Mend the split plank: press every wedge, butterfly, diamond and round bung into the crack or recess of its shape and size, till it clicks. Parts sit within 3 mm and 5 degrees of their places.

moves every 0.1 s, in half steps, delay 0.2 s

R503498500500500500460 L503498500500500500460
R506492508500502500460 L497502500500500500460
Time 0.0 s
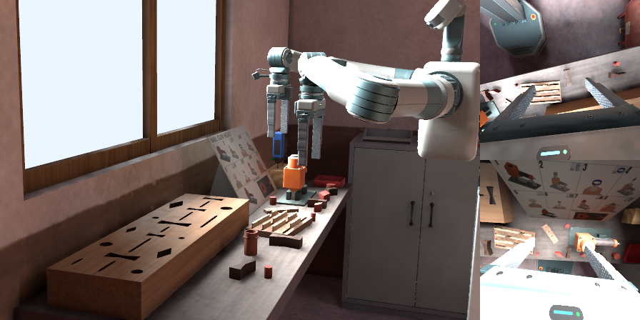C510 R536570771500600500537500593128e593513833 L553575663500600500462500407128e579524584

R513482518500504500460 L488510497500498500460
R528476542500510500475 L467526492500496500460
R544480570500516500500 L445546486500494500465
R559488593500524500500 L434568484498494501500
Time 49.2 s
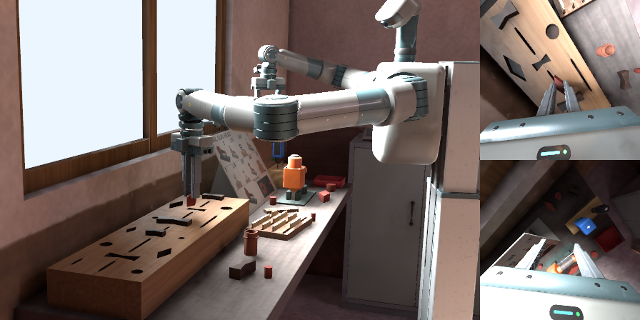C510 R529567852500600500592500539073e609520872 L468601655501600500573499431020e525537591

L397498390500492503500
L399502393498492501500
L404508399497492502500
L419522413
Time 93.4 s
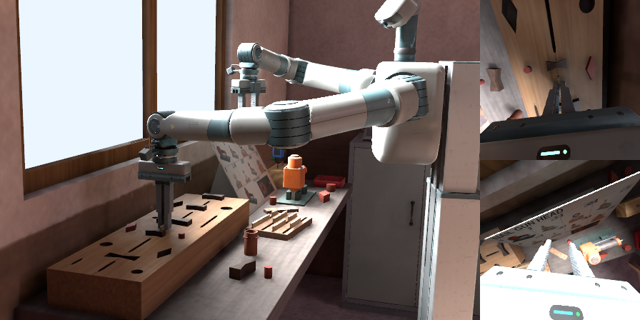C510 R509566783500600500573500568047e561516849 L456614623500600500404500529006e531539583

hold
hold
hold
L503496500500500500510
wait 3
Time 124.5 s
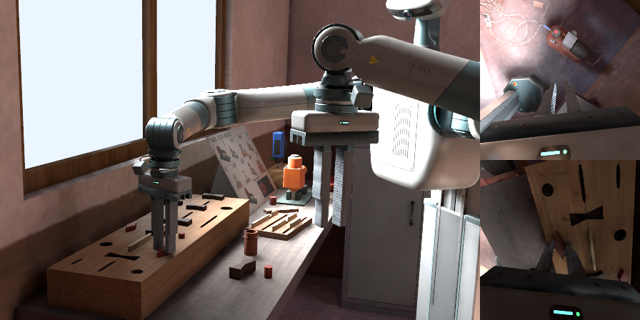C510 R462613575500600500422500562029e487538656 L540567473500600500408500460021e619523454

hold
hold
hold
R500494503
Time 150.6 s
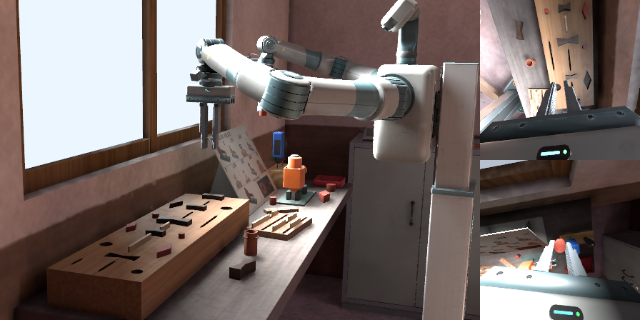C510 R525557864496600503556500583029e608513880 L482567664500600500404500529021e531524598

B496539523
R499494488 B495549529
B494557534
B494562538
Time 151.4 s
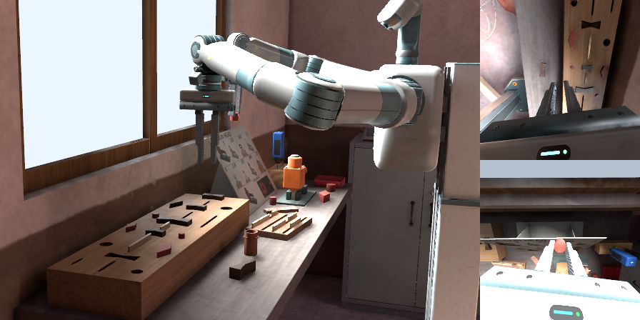C510 R494557804496600502542500591029e576513838 L484567599500600500401500513021e542524547

B494561537
B495554533
R504500505498500501500 B496546528
B497536522
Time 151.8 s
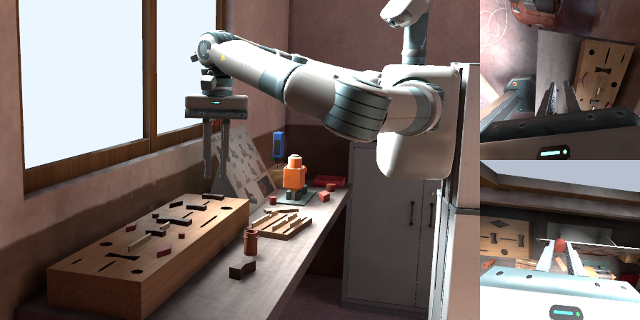C510 R478557759495600502532499595029e556513802 L492567555500600500400500501021e556524509

B498525515
B499513509
B500507505
B503510506
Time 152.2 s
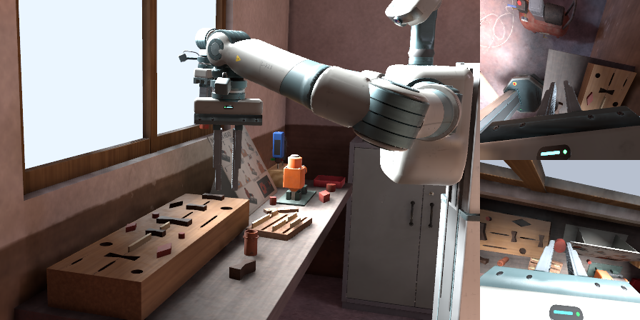C510 R473557736495600502526499597029e546513781 L498567533500600501400500495021e565524488

B506520512
B509532520
B511543527
B513552532
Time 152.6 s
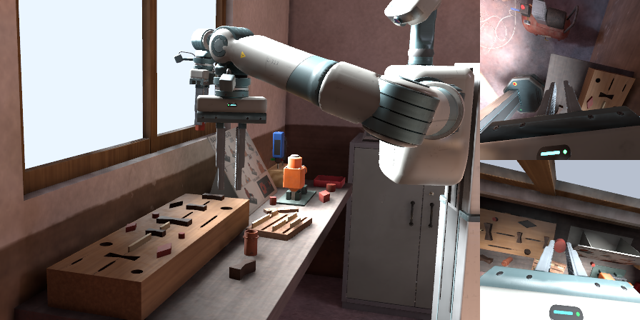C510 R468558729495600500523501597029e542513774 L500566526500600499400500493021e568524482

B514558535
B515562538
B516565541
B516566542
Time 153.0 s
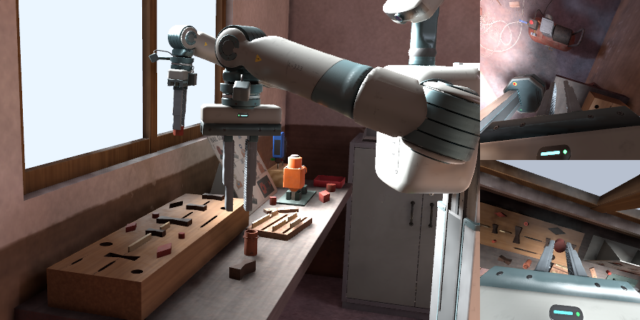C510 R455557688495600501514500599029e524513744 L505567490500600500401500483021e577524456

B516565541
B515562539
B514557537
B513550532
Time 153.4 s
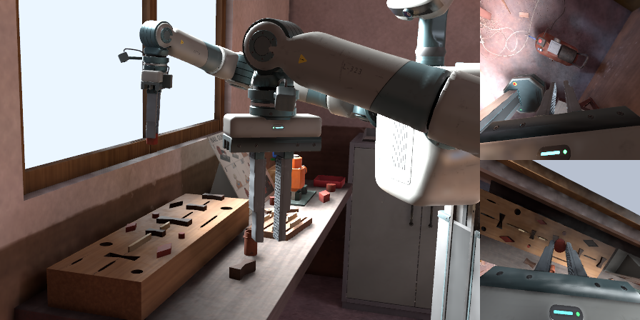C510 R443557638495600500502500600029e506513703 L517567448500600500404500471021e592524423

B511542526
B508532520
B505521514
B503509507
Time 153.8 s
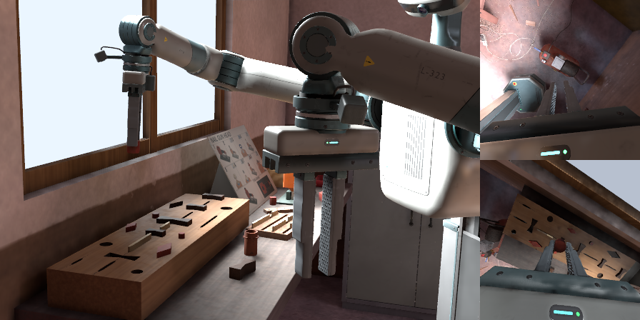C510 R439557601495600500493499600029e494513669 L529567418500600500407500463021e607524398

hold
hold
hold
hold
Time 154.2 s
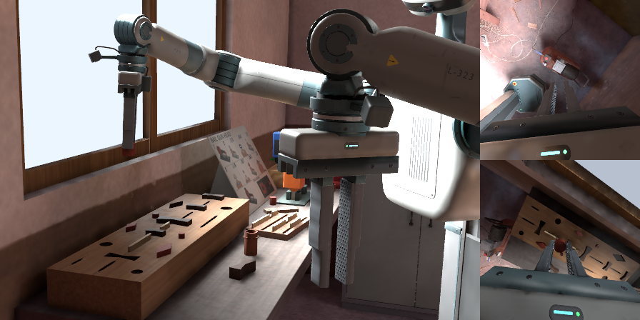C510 R438557595495600500491500600029e492513660 L532567413500600500408500461021e611524392

hold
hold
hold
hold
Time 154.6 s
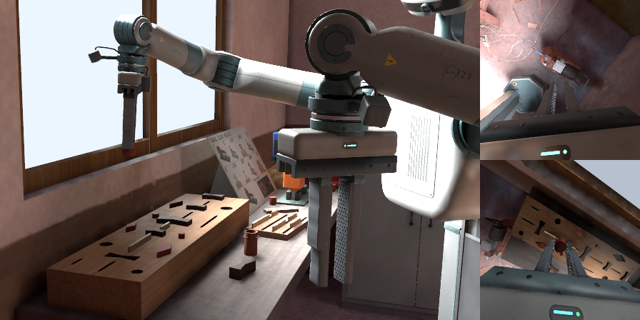C510 R438557594495600500491500600029e492513660 L532567413500600500408500461021e611524393

hold
R501498502
hold
hold
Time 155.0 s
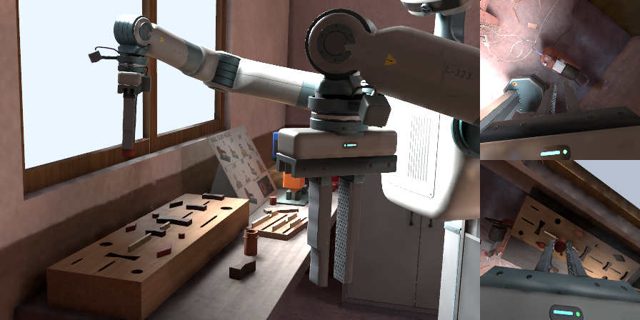C510 R438557595495600500491500600029e492513660 L532567413500600500408500461021e611524393

R493506498
R480516493
R458540484
R439560475500498500500
R438582473
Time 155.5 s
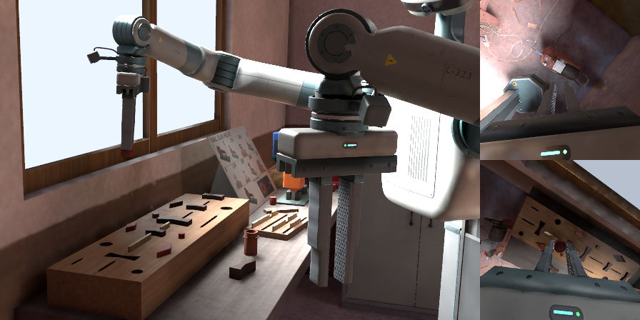C510 R437558594495600500491500600029e491513659 L532567413500600500408500461021e611524393

R446594477
R468602486
R484604495
R496604501
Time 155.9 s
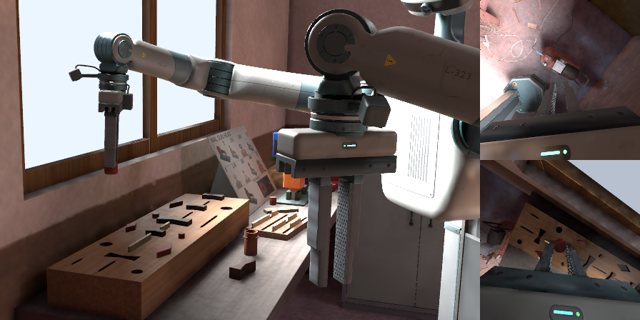C510 R427569590496600500490500600029e487518652 L532567413500600500408500461021e611524393

R500606503
R501606502
R503604500
R503596500
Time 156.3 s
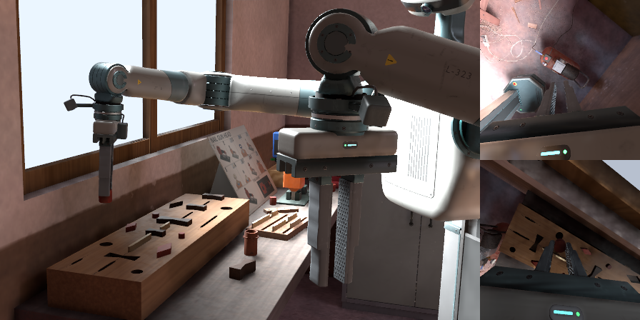C510 R425586589495600500490500600029e487526652 L532567413500600500408500461021e611524393

R504584502
R502562503
R502540503
R501520502
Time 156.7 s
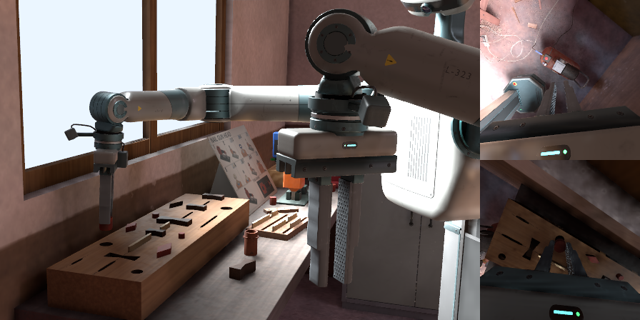C510 R425602589495600500490500600029e487534652 L532567413500600500408500461021e611524393

hold
hold
hold
hold
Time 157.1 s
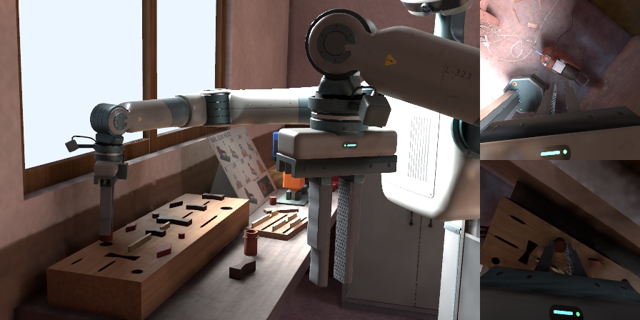C510 R425608589495600500490500600029e487537652 L532567413500600500408500461021e611524393

hold
R503502500
R503508500
R503516500
R503520500
R501524502
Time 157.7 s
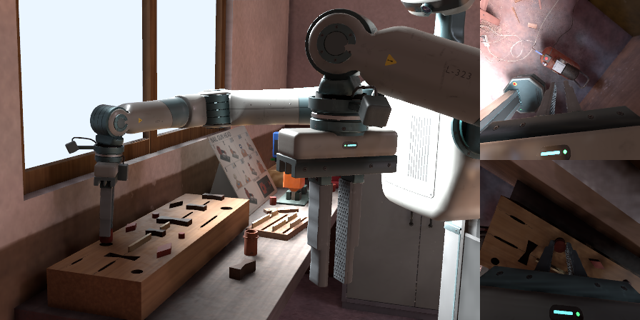C510 R425609589495600500490500600029e487537652 L532567413500600500408500461021e611524393

R501524502
R503520500
R504516502500500500510
R502516503500500500507
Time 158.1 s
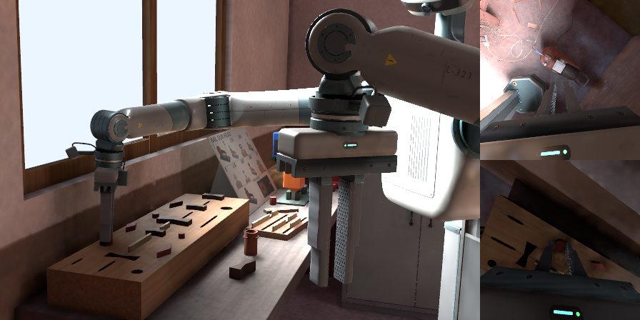C510 R425612589495600500490500600029e487539652 L532567413500600500408500461021e611524393

R501504502499500498500
R501478502499500496500
R504458502500500490500
R501456502
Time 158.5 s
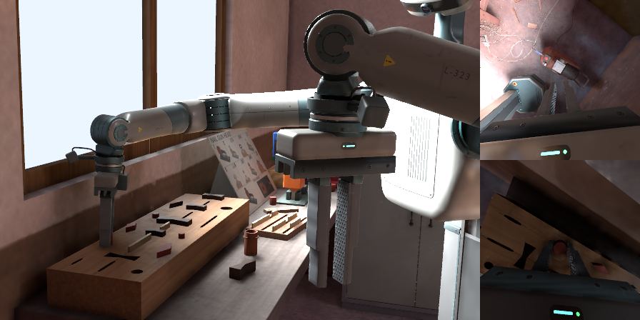C510 R425614589495600500490500600036e487540652 L532567413500600500408500461021e611524393

R501468502
R501484502500500497500
R501492502
hold
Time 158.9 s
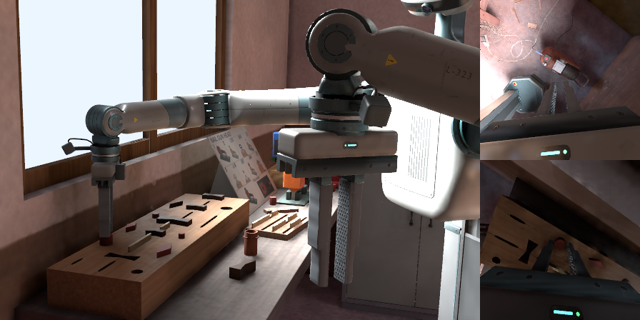C510 R425608589499600500490500600036e486537650 L532567413500600500408500461021e611524393

R501498502500500500464
hold
hold
hold
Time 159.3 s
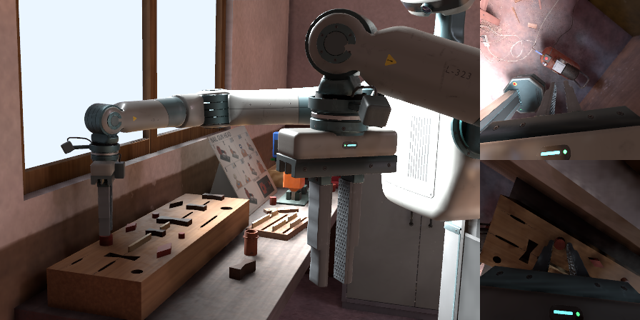C510 R425608589500600500490500600018e486537649 L532567413500600500408500461021e611524393

hold
R503502500
R503506500
R503514500
R501520502
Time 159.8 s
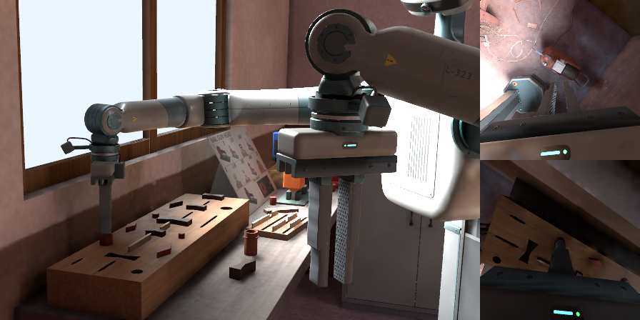C510 R425608589500600500490500600000e486537649 L532567413500600500408500461021e611524393

R502528503
R502534503
R502540503
R501542502
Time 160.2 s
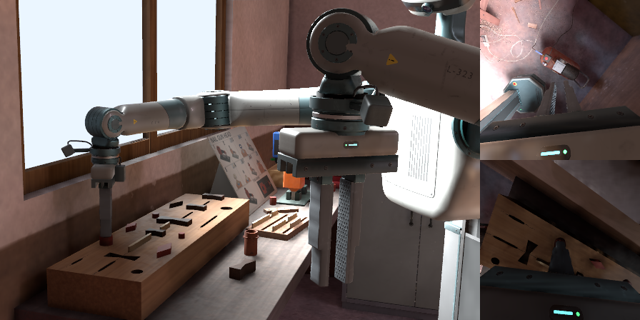C510 R425610589499600500490500600000e486538649 L532567413500600500408500461021e611524393

R501546502
hold
R502526503e499506496
R502508503e499498498
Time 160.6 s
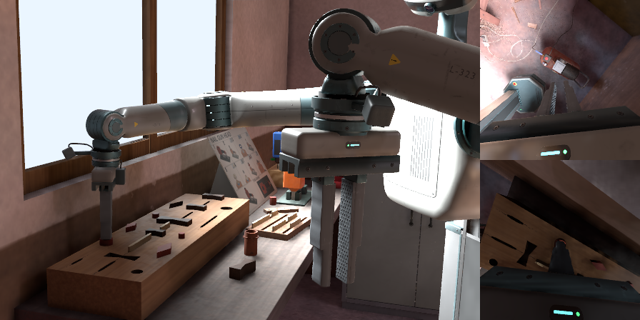C510 R425611589499600500490500600000e486539649 L532567413499600500408499461021e611524393

R502504503e500496500
Re499500498
hold
hold
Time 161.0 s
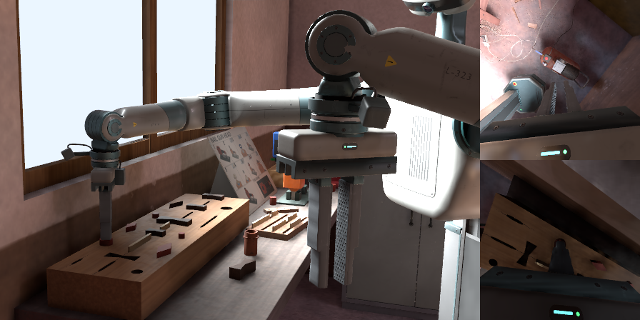C510 R425611589500600500490500600000e486538649 L532567413500600500408500461021e611524393

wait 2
R501492502
R504480502
R510464503500496500500
R524454505500492500535
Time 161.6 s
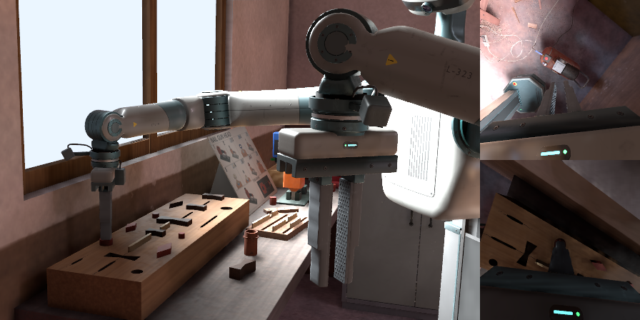C510 R425611589500600500490500600000e486538649 L532567413500600500408500461021e611524393

R552464509500484500500
R579478514500474500500
R605492518499466498500
R621496520499460498500
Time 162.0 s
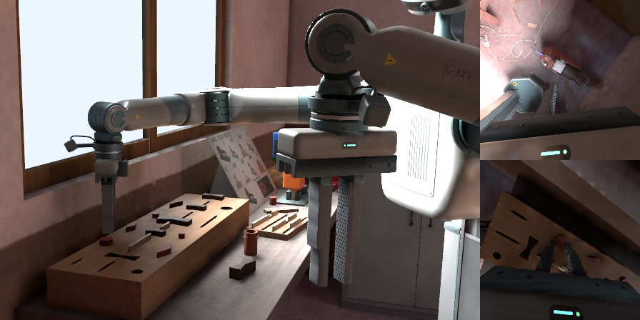C510 R428606589499600500487500599035e487535652 L532567413500600500408500461021e612523393

R631498520499456498500
R637498521499454498500
R637500521499454498500
R637500521500454497500e534496557
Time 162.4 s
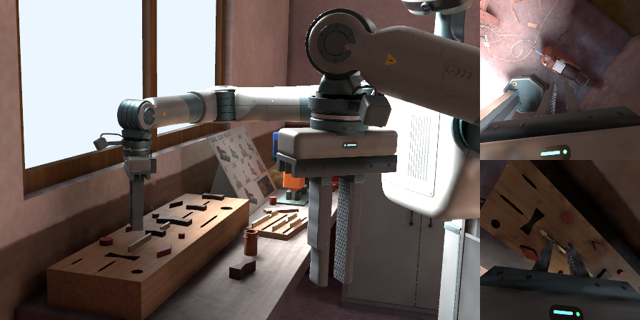C510 R445605592499600500467500594035e492535664 L532567413500600500408500461021e612523393

R637504521500454497500e533496552
R637508521500454497500
R637524521500456497500
R634540521500456497500
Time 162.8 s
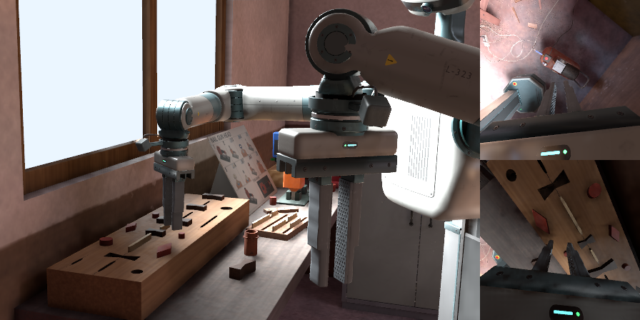C510 R467605595499600500444500583035e499535674 L532567413500600500408500461021e611524393

R630556521500458497500
R623566519499460498500
R613570516499462498500
R599568514499468498500e517534513
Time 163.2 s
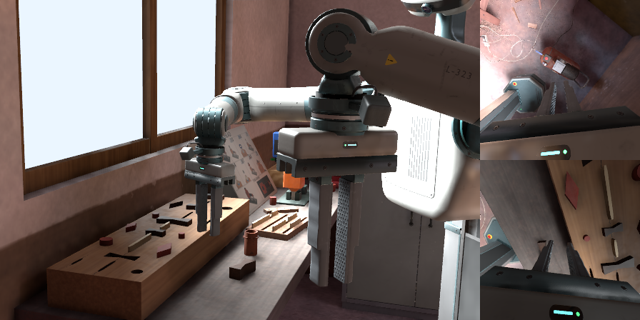C510 R488610598499600500426499567035e504537681 L532567413500600500408500461021e611524393

R573552511500476500500e509524506
R546536508500486500500
hold
R511508502
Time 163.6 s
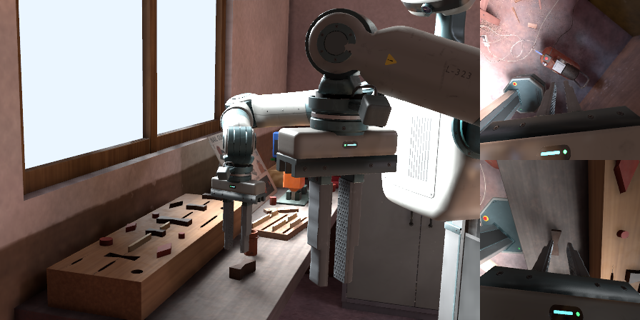C510 R504621600500600500415500552035e507543684 L532567413500600500408500461021e611524393

hold
R503500500
hold
hold
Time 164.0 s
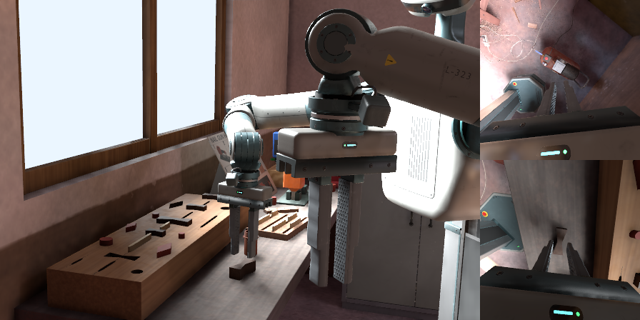C510 R507624600500600500413500549035e508544684 L532567413500600500408500461021e611524393

hold
hold
R500498500
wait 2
R500510500
R500520500500498500500
R502532499
R503536500
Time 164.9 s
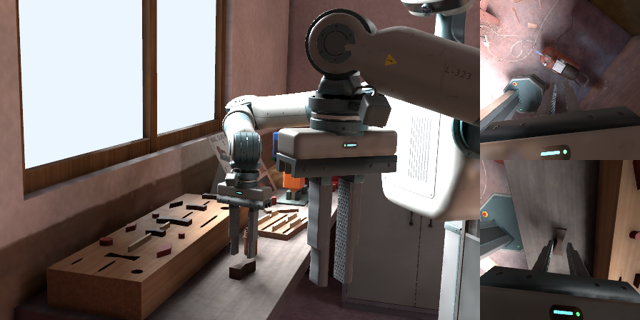C510 R507624600500600500413500550035e508544684 L532567413500600500408500461021e611524393

R501534502500500500500
R501526502
R501516502
hold
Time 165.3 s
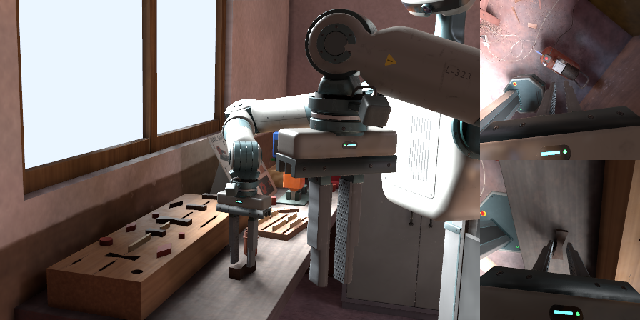C510 R507630600500600500413500549035e507547683 L532567413500600500408500461021e611524393

hold
R501500502500500500465
hold
hold
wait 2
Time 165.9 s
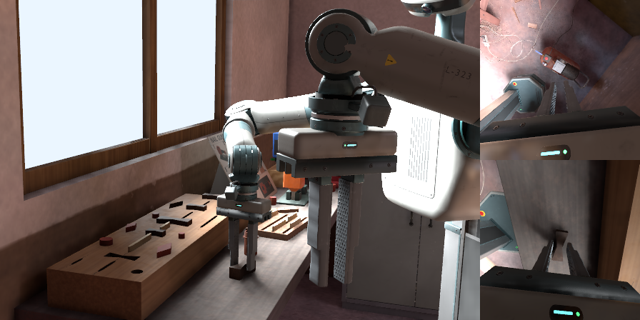C510 R507631600500600500413500549035e508548683 L532567413500600500408500461021e611524393

hold
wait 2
R502496499
R502484499
R499464498500502500500
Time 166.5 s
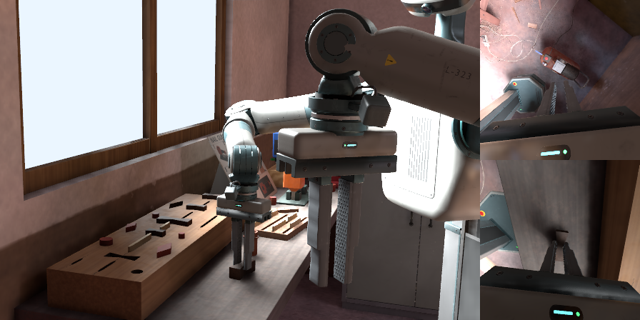C510 R507631600500600500413500549017e508548683 L532567413500600500408500461021e611524393

R486436495500508500500
R472410488500516500500
R452392478498528501500
R436382470498538501500e472440476
